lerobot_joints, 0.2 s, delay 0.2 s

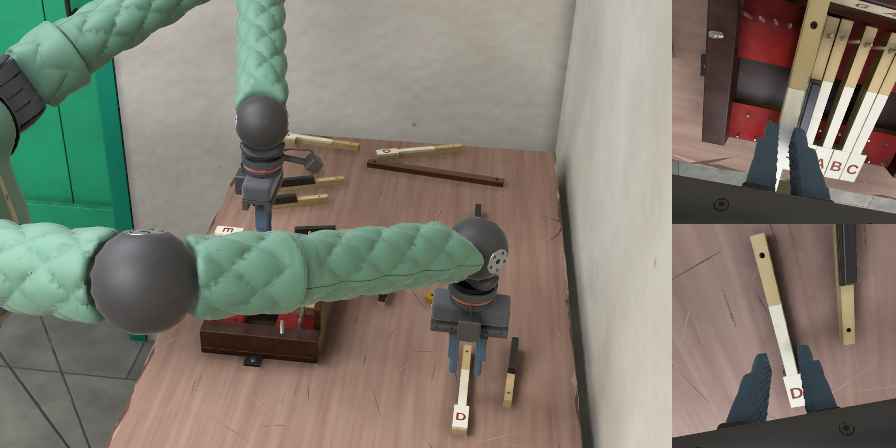R joints 107 25 -119 76 -70 73 -43, 937 -119 61, 0 0 -100, 100 -4 0, 25. L joints 120 42 -117 128 -75 73 77, 583 121 114, -2 0 -100, -2 -100 0, 11. Torso joints 543. Base. Camera 892 -1284 1024, -11 84 -53, 99 13 1
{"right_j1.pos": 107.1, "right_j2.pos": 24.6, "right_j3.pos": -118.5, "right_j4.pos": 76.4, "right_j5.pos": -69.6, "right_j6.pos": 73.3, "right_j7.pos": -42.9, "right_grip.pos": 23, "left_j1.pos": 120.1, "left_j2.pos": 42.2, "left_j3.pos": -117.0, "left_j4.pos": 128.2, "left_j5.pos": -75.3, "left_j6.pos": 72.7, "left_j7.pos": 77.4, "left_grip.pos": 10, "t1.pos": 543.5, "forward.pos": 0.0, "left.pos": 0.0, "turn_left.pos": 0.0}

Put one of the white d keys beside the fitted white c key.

{"right_j1.pos": 107.1, "right_j2.pos": 24.5, "right_j3.pos": -118.5, "right_j4.pos": 76.4, "right_j5.pos": -69.6, "right_j6.pos": 73.3, "right_j7.pos": -42.8, "right_grip.pos": 23, "left_j1.pos": 119.2, "left_j2.pos": 42.1, "left_j3.pos": -117.5, "left_j4.pos": 128.6, "left_j5.pos": -77.1, "left_j6.pos": 71.8, "left_j7.pos": 78.2, "left_grip.pos": 7, "t1.pos": 543.5, "forward.pos": 0.0, "left.pos": -0.1, "turn_left.pos": 0.0}
